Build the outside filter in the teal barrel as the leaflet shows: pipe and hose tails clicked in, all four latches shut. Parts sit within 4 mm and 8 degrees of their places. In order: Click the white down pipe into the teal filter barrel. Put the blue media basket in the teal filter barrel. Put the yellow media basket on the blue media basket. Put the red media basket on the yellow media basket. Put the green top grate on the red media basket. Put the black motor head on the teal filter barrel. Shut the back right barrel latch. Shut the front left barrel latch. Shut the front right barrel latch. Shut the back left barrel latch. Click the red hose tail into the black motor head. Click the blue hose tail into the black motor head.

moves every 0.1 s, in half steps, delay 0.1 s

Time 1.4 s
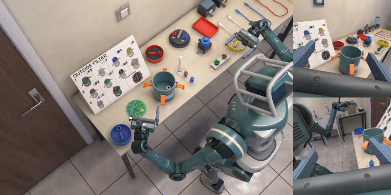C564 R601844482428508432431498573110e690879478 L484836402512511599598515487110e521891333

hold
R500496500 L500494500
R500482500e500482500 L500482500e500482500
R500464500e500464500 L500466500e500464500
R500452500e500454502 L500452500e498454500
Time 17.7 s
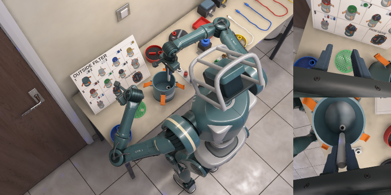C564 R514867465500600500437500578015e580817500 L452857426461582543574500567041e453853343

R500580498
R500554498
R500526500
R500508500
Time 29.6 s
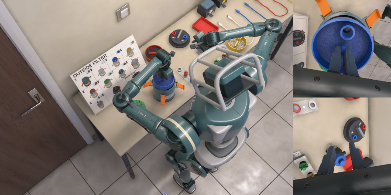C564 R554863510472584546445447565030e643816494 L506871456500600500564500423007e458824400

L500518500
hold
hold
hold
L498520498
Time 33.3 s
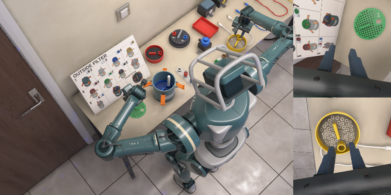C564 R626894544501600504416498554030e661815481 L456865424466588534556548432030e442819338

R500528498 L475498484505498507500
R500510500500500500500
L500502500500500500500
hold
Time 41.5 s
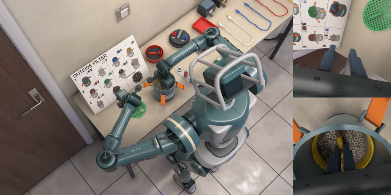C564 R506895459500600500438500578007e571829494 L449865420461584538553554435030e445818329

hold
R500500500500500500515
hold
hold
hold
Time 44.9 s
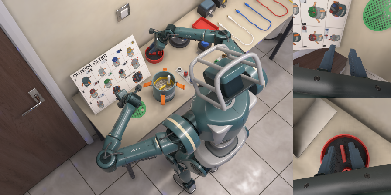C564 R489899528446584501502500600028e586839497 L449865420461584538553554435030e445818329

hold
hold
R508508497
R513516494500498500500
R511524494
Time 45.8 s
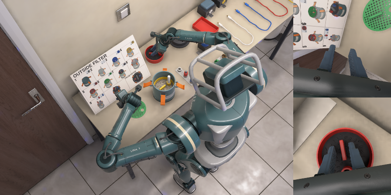C564 R490905527446584501501500600028e587842496 L449865420461584538553554435030e445818329

hold
R500500500
R500500500500498500472
hold
hold
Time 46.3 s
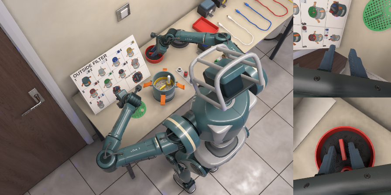C564 R491907527446584501500500600023e587843496 L449865420461584538553554435030e445818329

hold
hold
hold
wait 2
R500474500
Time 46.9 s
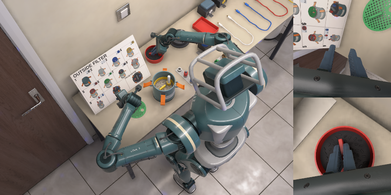C564 R491907527445584500500500600007e587843496 L449865420461584538553554435030e445818329

R500444500
R498416500500496500500
R500400500500492500500 L500500500
R499390496500488500500
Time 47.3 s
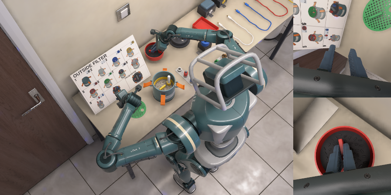C564 R491896527446584500499499600007e589838498 L449865420461584538553554435030e445818329

R500390490500484500500
R498400464500478500500
R500414437500472500500
R500440411498466500500
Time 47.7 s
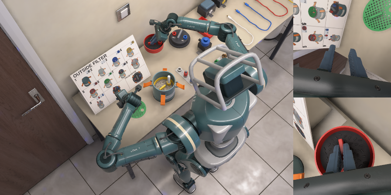C564 R490873523446584493487499599007e591829501 L449865420461584537553554435030e445818329

R500464395498462500500
R498484385500462500500
R500494383500464500500
R500502385498466498500
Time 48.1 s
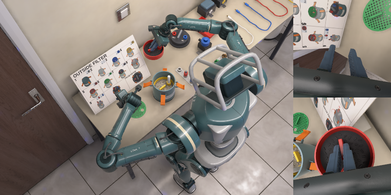C564 R490864501449584479461499592007e591826502 L449865420461584537553554435030e445818329

R501502392498466500500
R501500415500472500500
R501500441500482500500
R499500470
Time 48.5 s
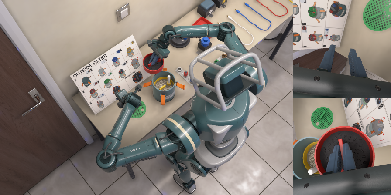C564 R490864479456584468441500580007e588828501 L449865420461584537553554435030e445818329

hold
R500500500
hold
R504498497500498500500
R514500486
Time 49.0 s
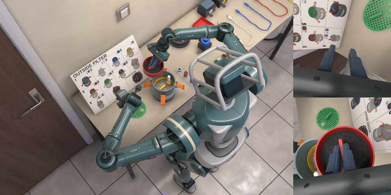C564 R490865475457584466438500578007e587828500 L449865420461584538553554435030e445818329

R526500470500500500500
R534500460e528496508
R539500453e528494508
R539500453
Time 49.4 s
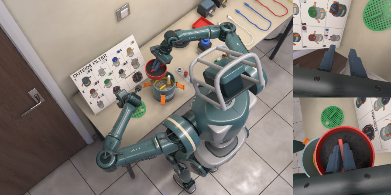C564 R494865469457584466438499578007e591828501 L449865420461584538553554435030e445818329

R539500453
R532504461498500500500
R524510472
R514518484
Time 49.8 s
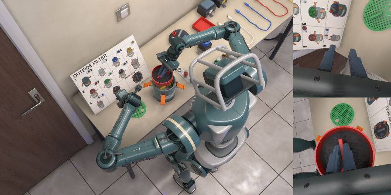C564 R502865460457584466438499578007e596828502 L449865420461584538553554435030e445819329

R507522493
R502524498
R500522500
R500514500
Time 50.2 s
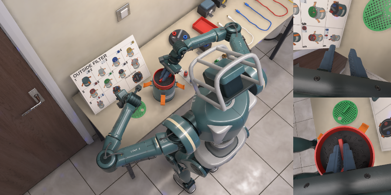C564 R504870457457584466438500578007e597830502 L449865420461584538553554435030e445819329

hold
R500500500
hold
R500502500
R500522500
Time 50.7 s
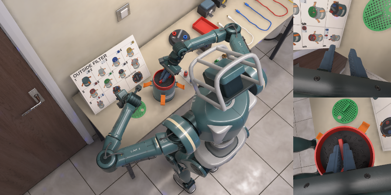C564 R504872457457584466438500578007e598831502 L449865420461584538553554435030e445819329

R500540500
R500544500
R500540500
R500532498
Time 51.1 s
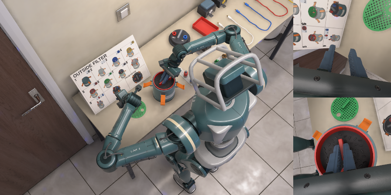C564 R504879458457584466438500578007e598835501 L449865420461584537553554435030e445819329

R502524500
R502512500
R500504500
hold
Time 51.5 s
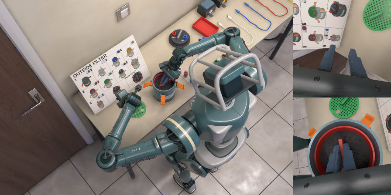C564 R504884458457584466438500578007e598837500 L449865420461584538553554435030e445819329

R500500500
R500500500500500500515 L498500498
L481500483496500503500
R500496500 L460498466495498505500
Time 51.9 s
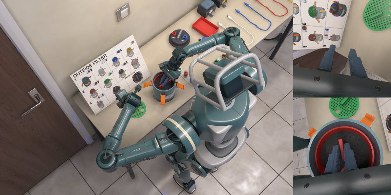C564 R504884457457584466438500578015e598837500 L448865419461584537553554434030e445819329

R500476500 L439496447491496507500
R500450500500502500500 L425496435487496508500
R496426499502504500500 L420496427487496508500
R485412494506508499506e477452510 L418496428487494510500
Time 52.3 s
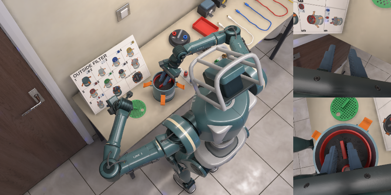C564 R504877457457584467438500579022e598835501 L435864408456584530552551432030e449817319

R458430480514524502500e441450501 L418494428487494510500
R430458464521542505500 L425496433489496510500
R414480455522552509500 L441496446491496507500
R409490451516556512500 L460498464493498505500
